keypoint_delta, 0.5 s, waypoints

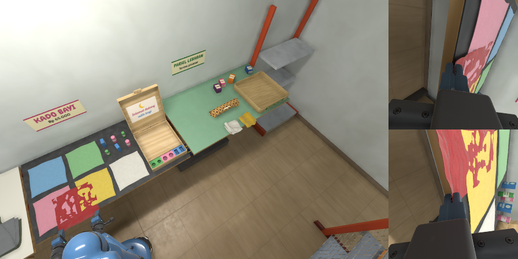R -623 1509 238, -44 56 70, -30 -83 48, 2. L -828 1510 112, -44 56 70, -30 -83 47, 3. Base. Camera 2323, 4 84 54, 100 -5 0

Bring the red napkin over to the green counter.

R459300565509521483510532481 L460298564510534479510523480 B500500500
